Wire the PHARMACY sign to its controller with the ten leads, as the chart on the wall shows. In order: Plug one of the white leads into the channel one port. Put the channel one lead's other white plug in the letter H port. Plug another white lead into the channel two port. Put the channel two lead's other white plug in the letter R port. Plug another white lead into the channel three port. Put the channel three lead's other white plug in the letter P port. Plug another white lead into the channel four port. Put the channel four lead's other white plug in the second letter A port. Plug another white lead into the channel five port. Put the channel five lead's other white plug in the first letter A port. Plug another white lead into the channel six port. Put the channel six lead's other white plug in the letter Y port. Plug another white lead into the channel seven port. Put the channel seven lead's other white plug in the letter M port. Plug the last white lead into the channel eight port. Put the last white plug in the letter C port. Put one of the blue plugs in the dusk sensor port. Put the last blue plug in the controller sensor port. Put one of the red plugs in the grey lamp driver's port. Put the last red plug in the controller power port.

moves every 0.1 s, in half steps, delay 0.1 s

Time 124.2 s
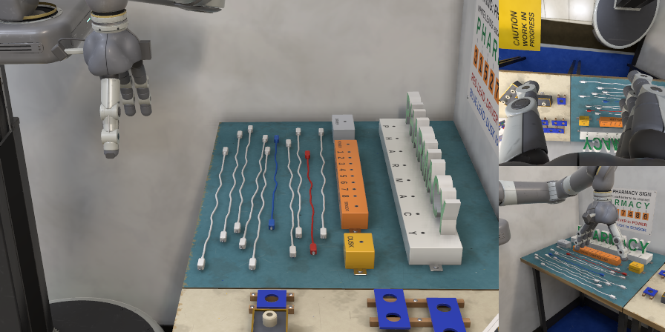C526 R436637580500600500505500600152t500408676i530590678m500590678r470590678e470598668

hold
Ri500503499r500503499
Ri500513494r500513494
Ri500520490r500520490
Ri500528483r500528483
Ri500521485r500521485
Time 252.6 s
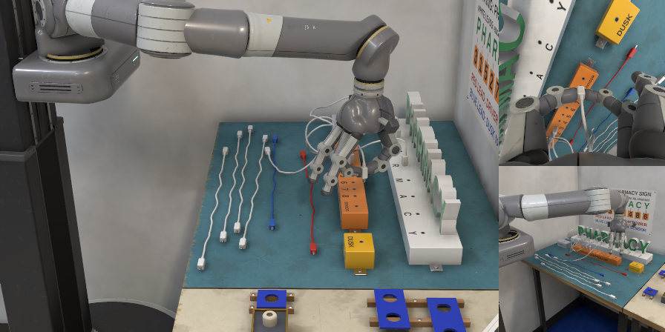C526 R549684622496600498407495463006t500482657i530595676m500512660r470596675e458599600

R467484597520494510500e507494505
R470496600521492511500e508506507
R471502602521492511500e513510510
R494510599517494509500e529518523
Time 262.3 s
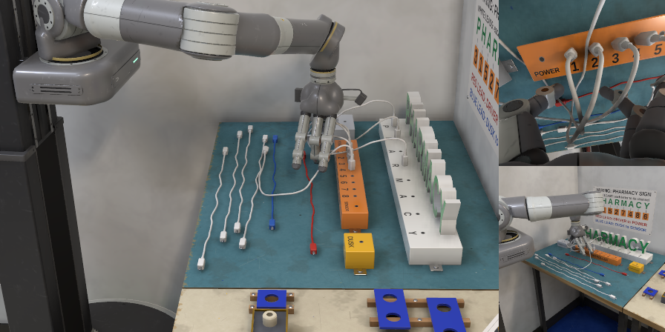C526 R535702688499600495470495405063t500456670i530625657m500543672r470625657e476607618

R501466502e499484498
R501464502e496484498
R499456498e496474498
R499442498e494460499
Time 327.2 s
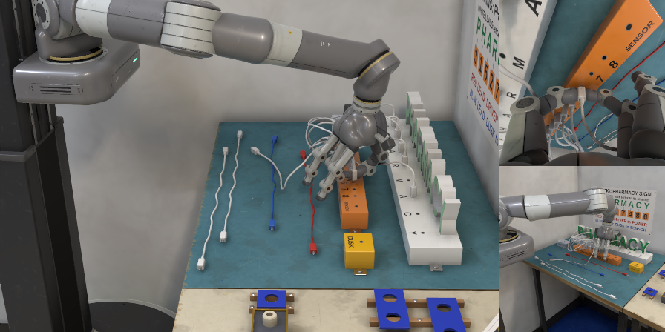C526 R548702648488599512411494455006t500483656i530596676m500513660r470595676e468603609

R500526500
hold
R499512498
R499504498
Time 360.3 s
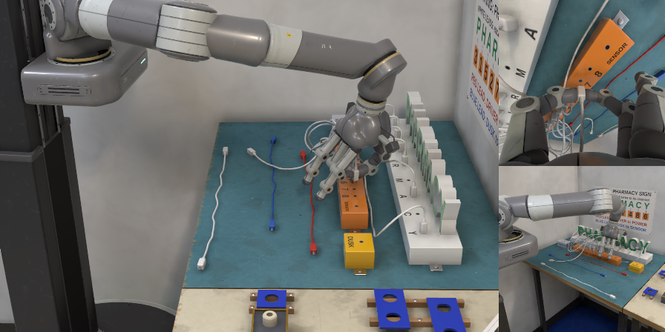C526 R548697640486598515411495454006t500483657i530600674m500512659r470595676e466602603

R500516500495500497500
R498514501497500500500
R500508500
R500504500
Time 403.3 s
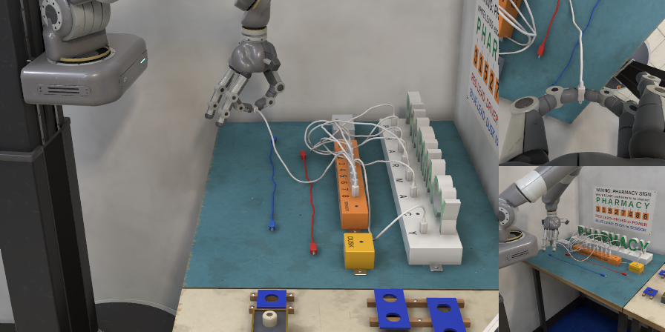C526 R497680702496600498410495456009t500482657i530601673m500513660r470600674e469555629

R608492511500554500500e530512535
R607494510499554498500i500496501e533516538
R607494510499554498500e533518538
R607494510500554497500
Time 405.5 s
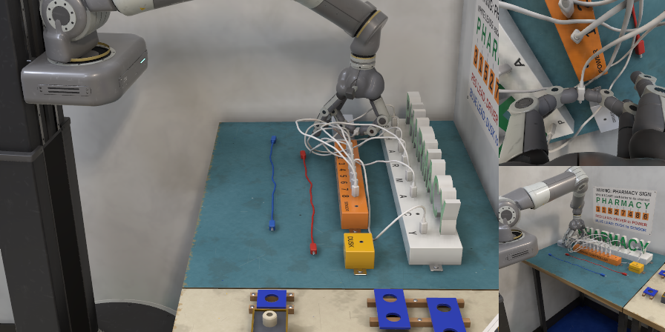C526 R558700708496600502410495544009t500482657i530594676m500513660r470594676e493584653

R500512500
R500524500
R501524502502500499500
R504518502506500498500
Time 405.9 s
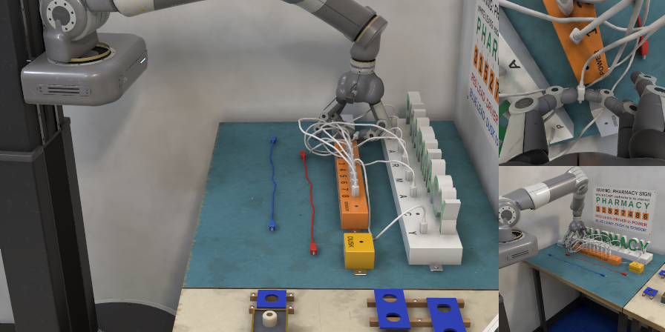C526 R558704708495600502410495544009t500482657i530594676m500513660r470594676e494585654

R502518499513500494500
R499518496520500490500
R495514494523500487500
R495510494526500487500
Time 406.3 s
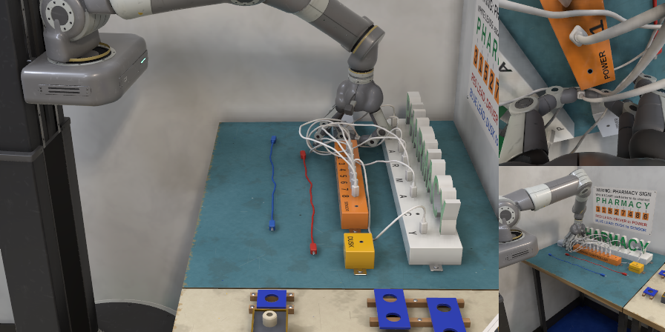C526 R559707708500599511410495544009t500482657i530594676m500513660r470594676e493588648

R498506494526500487500
R498502494523500490500
R498500497513500494500
R499500496
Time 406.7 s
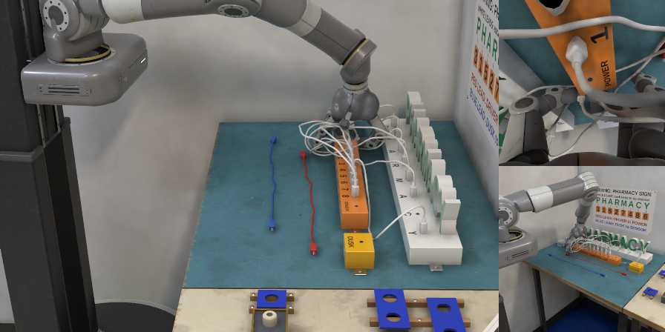C526 R558708708509595529410495543009t500481657i530594676m500513660r470594676e488590635

hold
hold
hold
hold
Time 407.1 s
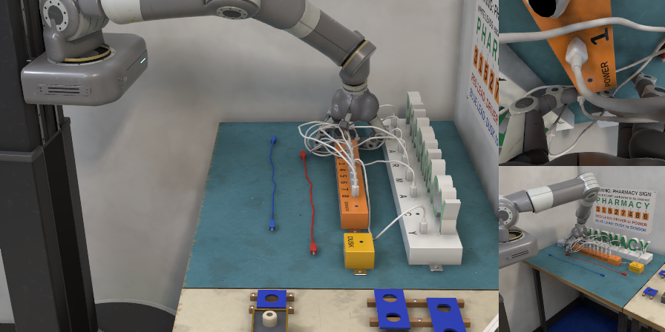C526 R558708708509595530410495543008t500482657i530594676m500513660r470594676e488591633

R502486503t500505498i500503499m500492496r500503499
R506468511t500510495i500507497m500484491r500507497
R506442511t500515491i500506498m500476484r500505498e493474498
R502424506t500516491i500501500m500474483r500501500
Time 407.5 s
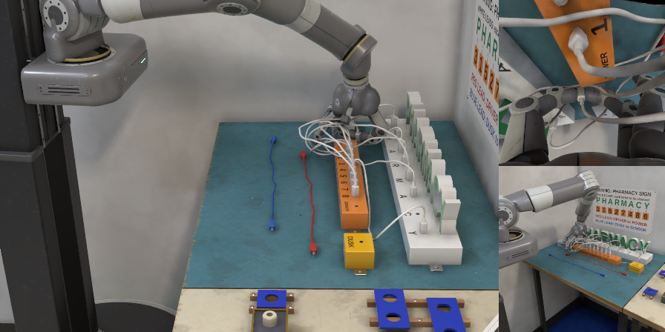C526 R559704709509595530410495543007t500482657i530598674m500513660r470598674e488589634

R500416500t500516491i500497502r500497502
R498418497500502500500i500496502
R485434471500508503500i500497501r500497501
R471452441497514505500t500516491i500498501r500498501
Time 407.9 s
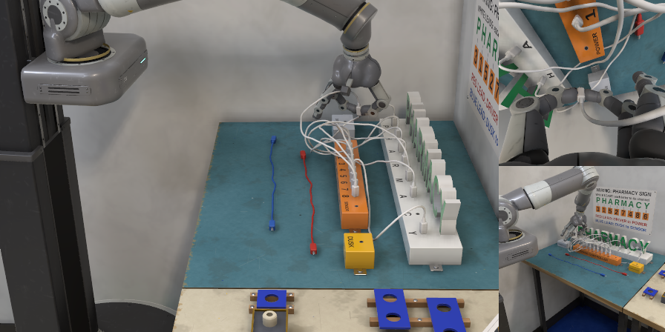C526 R559686709510595530411496544006t500483657i530597676m500512659r470597675e484579632

R462468420497520505500
R458480411497522505500
R457484409498522507500e446462454
R457484409498522507500e445466459
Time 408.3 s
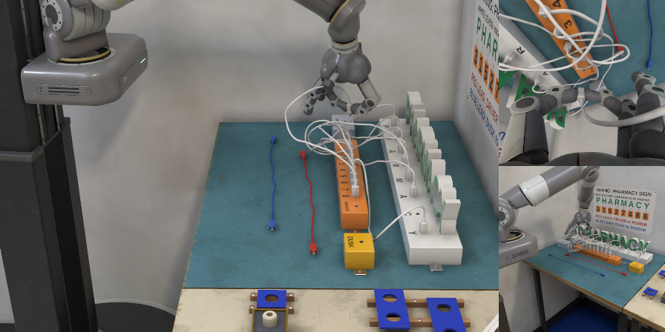C526 R552680693511596526417494556006t500483657i530596676m500512659r470595676e473566624

R457486407495524507500e444464465
R458486408495522507500e446464471
R459484410496522508500e445464475
R465486408496524508500e450472478
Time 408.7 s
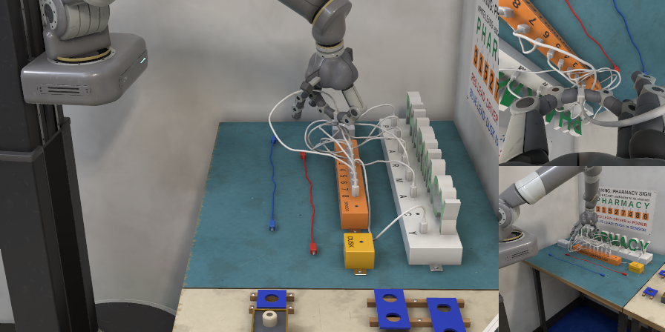C526 R542676673511597522429493570006t500483657i530595676m500512659r470595676e460558616

R492490407495524507500e469488484
R523496410495526507500
R550502418495526507500
R566506425495524507500e531542494
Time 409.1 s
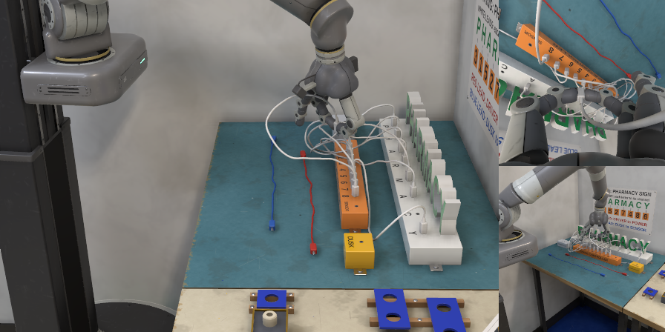C526 R541674650510598516446492584006t500483657i530595676m500512659r470595676e453555612

R573506427495524507500e537556489
R571506426497524505500e537560489
R571506426495524504500e538560496
R570508427492524503500e541566501
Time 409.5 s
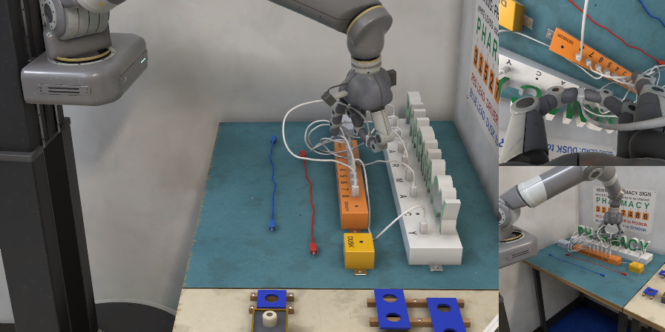C526 R555675635508599513461491592006t500483657i530596676m500512659r470595676e461566610

R571512429492522503500e546572507
R569520430494518502500e547580511
R563534435496514501500e548584518
R552544446497510500500e542584521
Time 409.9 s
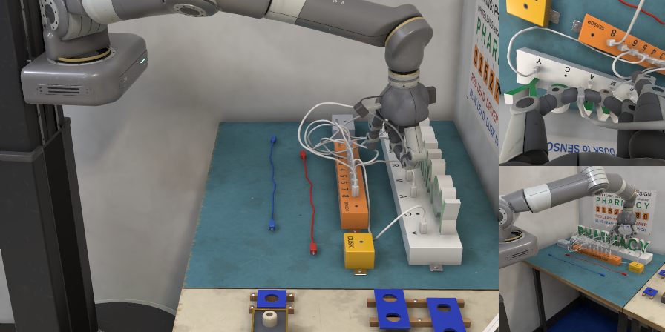C526 R572679617506599508478493597006t500483657i530596676m500512659r470595676e471583611

R531554468497506500500e526572513
R513560490e512548506
R504556499e506534501
R501546502
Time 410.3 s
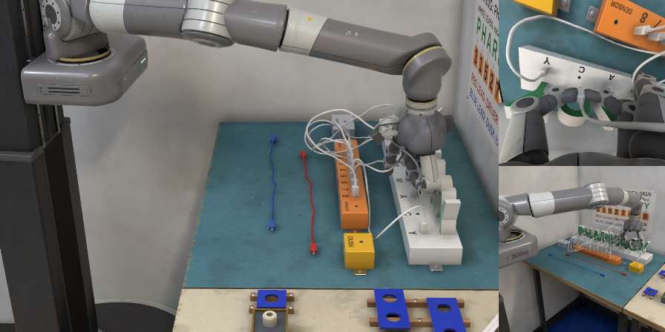C526 R577691611505600507482494598006t500483657i530596676m500512659r470595676e478599615

R501526502
R500508500
hold
hold
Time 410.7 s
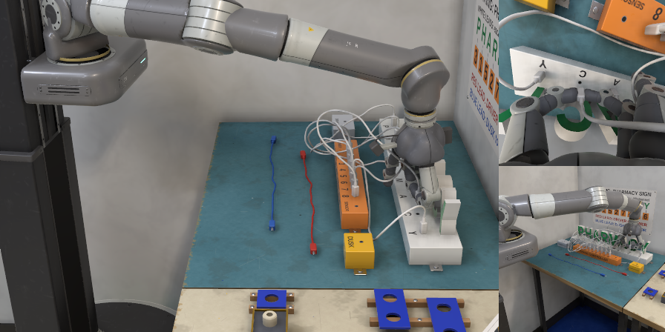C526 R577696611506600507482494598006t500483657i530596676m500512659r470595676e478603615

hold
hold
Ri500508496r500508496
Ri500516491r500516491
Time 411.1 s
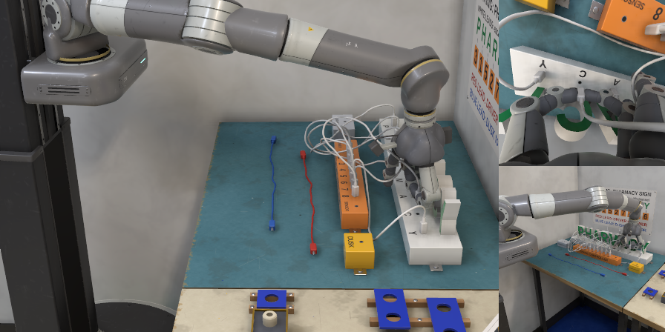C526 R577696611506600507482495598006t500483657i530596676m500512659r470595676e478603615

Ri500516491r500516491
Ri500515490r500515490
Ri500514489r500515489
Ri500512490r500514489
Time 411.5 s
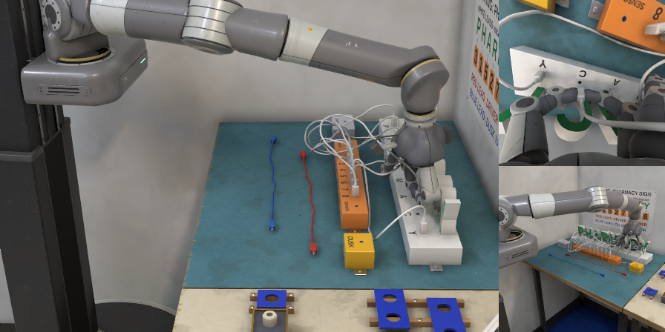C526 R577696611506600507482495598006t500483657i530615665m500512659r470614665e478603615

Ri500509492
hold
hold
hold
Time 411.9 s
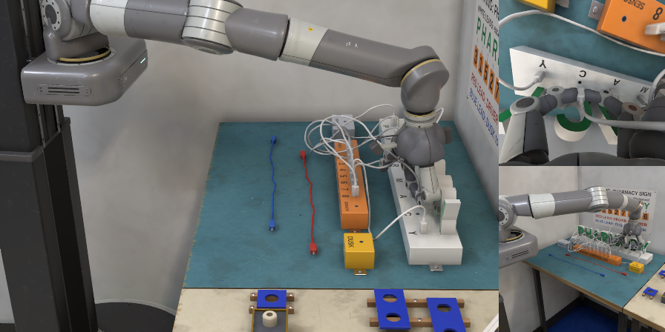C526 R577696611506600507482495598006t500483657i530625656m500512659r470626656e478603615

hold
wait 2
R499512498
R499524498
R499526498
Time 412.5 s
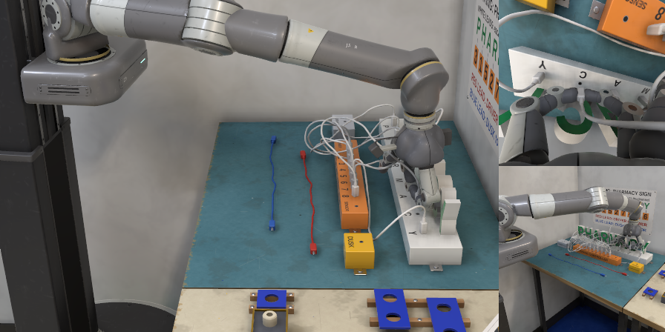C526 R577698611506600507482494598006t500483657i530626655m500512659r470626656e478603615

R500518500
R500510500
hold
hold
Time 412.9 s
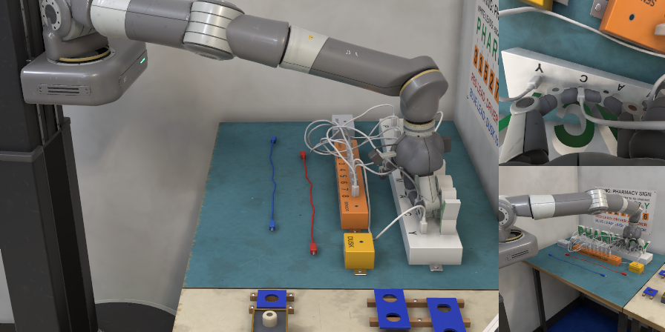C526 R577701611506600507482495598006t500483657i530626655m500512659r470626656e478605615

hold
hold
hold
R498512501
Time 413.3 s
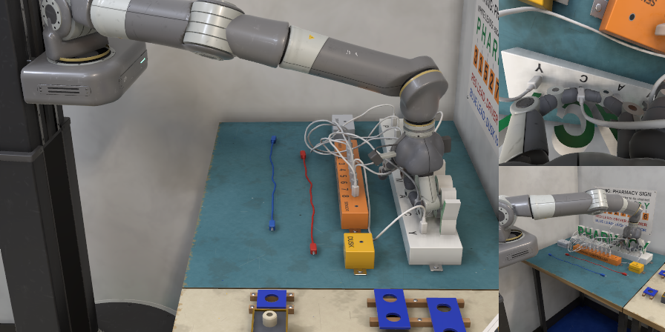C526 R577701611506600507482495598006t500483657i530626655m500512659r470626656e478605615

R498520501
R498524501
R498528501
hold
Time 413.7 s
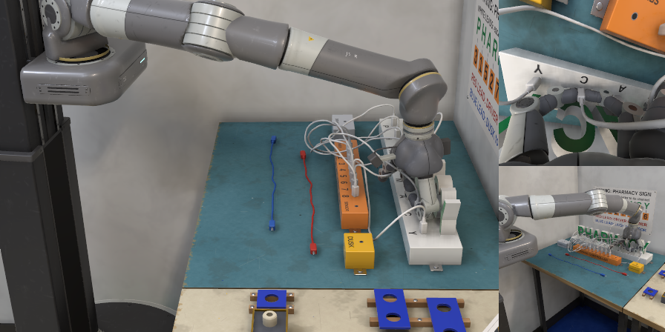C526 R577702611507600506482495598007t500483657i530626655m500512659r470626656e478606615

R498514501
R498506501
R498498501
R498496501
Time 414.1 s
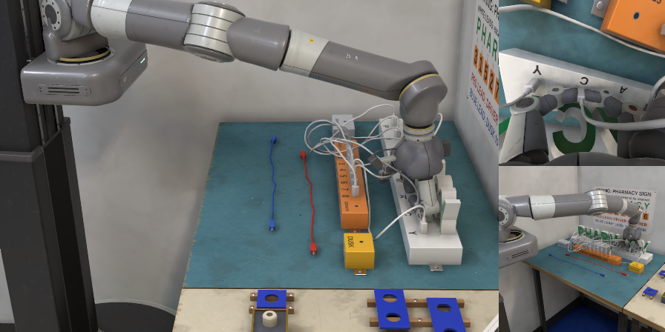C526 R577703611506600506482495598007t500483657i530626655m500512659r470626656e479607615

hold
hold
hold
Rt500499500i500499501m500490494r500499501
Rt500493501m500511501
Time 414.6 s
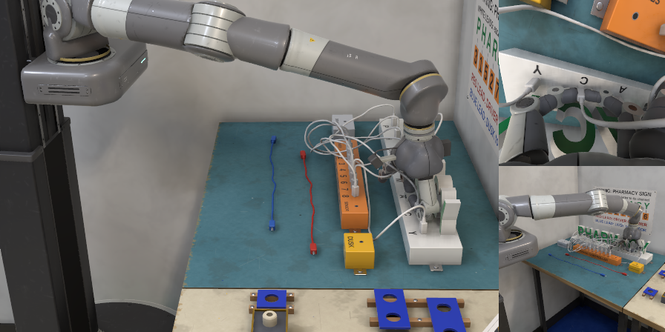C526 R577702611506600507482495598006t500483657i530626655m500512659r470626656e479606615

Rt500492501m500513501
Rm500514501
Rt500498500m500504500
Rt500501500m500498500
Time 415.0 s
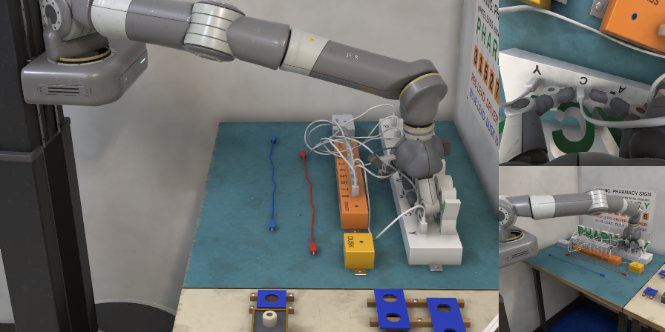C526 R577702611506600507482495598026t500475658i530625656m500524660r470625657e478606615

Ri500499501
hold
hold
hold
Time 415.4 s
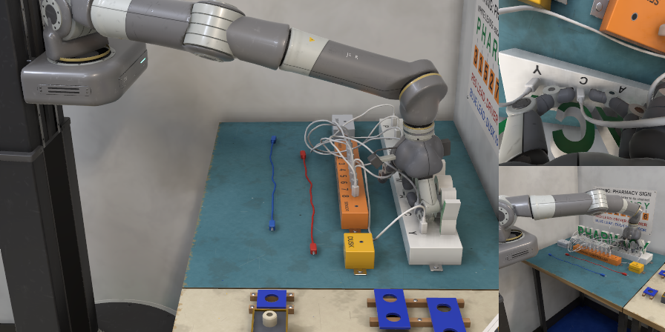C526 R577702611506600507482495598022t500476658i530624657m500521660r470625657e478606615

hold
hold
hold
R506472501501502492500
R510442503500502484500
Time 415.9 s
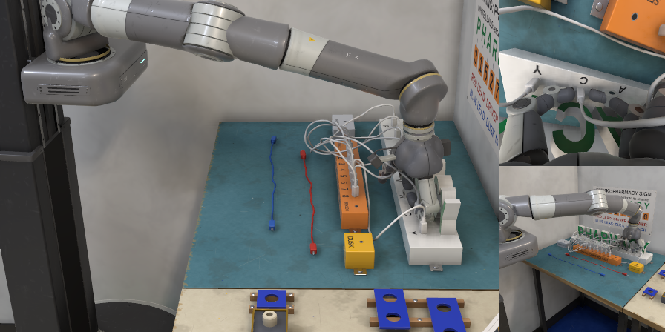C526 R577702611506600507482495598021t500477658i530624657m500521660r470625657e478606615

R507418505488502484500i500501500
R506406511474504490500
R512400516464506493500e500404528
R517404515456506496500
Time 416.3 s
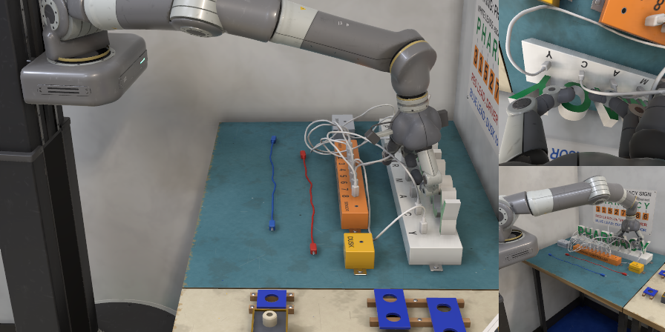C526 R579689611516599500483503599021t500477658i530625656m500521660r470625657e473590612

R524412511452506500500
R531418511449504500500
R534420511447504501500
R530422509450506501500
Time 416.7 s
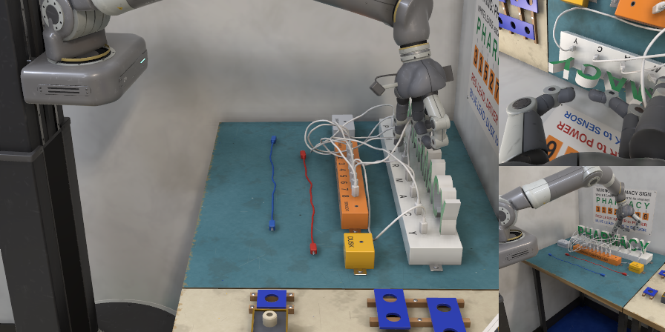C526 R584666614518591462488540591021t500477658i530625657m500521660r470625657e478573626

R521430507466504499500
R508446504484502500500
R500470497
hold
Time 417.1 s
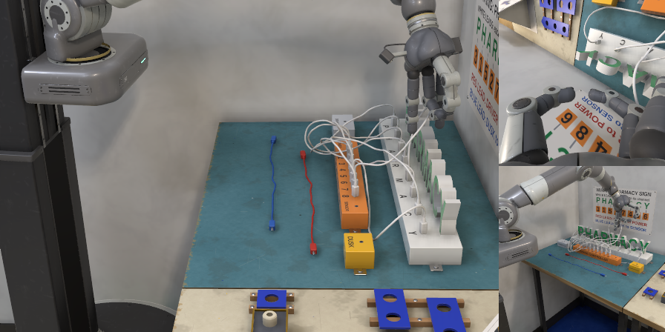C526 R589650614517578440491562578021t500477658i530625657m500521660r470625657e483569640

hold
hold
hold
R500476500e496494498
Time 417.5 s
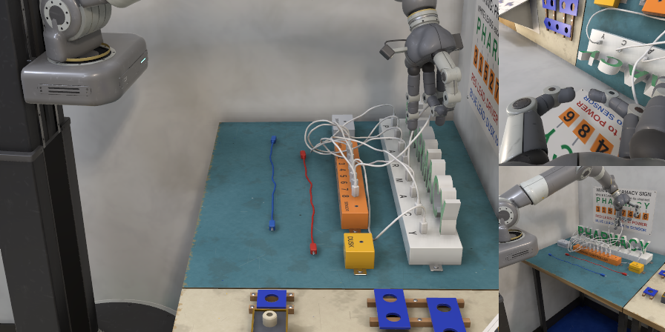C526 R589649614517578440490562578021t500477658i530625657m500521660r470625657e483569640

R501452502e492486499
R500436500e490478503
R499434498e491478505
R500444500
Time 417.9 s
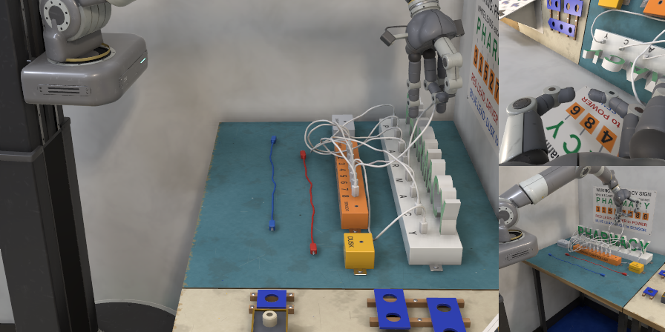C526 R589641615517578440490562578021t500477658i530625657m500521660r470625657e482566640

R499454498
R500474500
R500492500
hold
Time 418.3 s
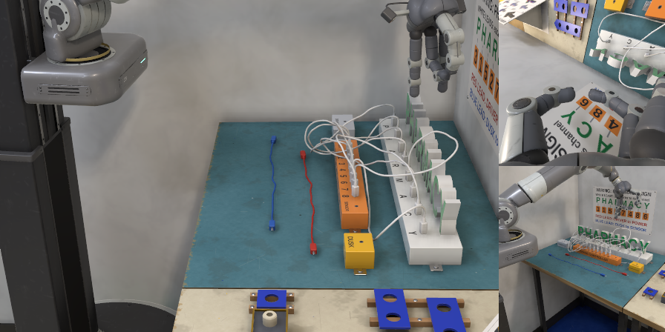C526 R589631614517578440490562578021t500477658i530625657m500521660r470625657e480562641

hold
hold
R474516500504488505500
R447536501509474511500
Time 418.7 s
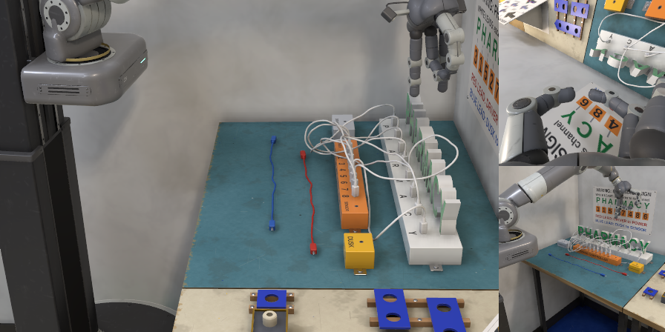C526 R589631615517578440490562578021t500477658i530625657m500521660r470625657e481562642

R423546497514466517500
R413554500516460520500e429470423
R410560502517456522500e426482419
R409560501519456524500e429492423
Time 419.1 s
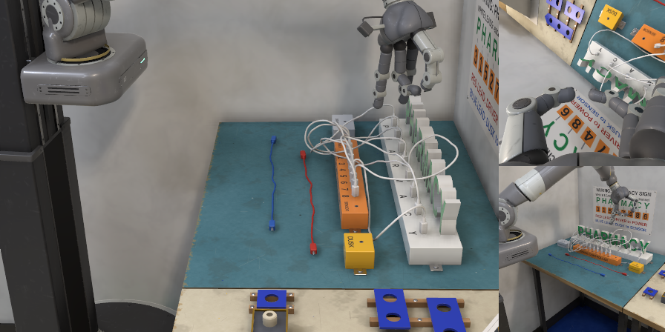C526 R576639615520584449469555578021t500477658i530625657m500521660r470625657e467554628

R409560501519458524500e433502428
R410562502519458524500e437514430
R410560502517456522500e438522432
R410560499517456522500e441530435
